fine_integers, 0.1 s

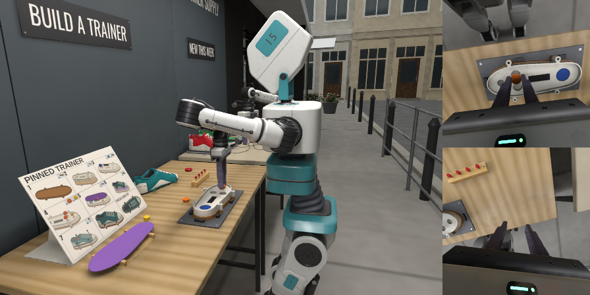R 301 -300 192, 0 0 -100, -38 -92 0, 51. L 328 70 84, 0 1 -100, -2 100 1, 28. Base. Camera -77 1210 526, 33 -92 -23, -94 -33 -3
30113,-30048,19190,-30788,6152,-27,5053,32795,7020,8350,303,-31389,-173,2772,0,0,0

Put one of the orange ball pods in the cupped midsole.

30096,-29998,19211,-30781,6152,-25,5086,32792,7029,7351,295,-31411,-59,0,0,-1,-2
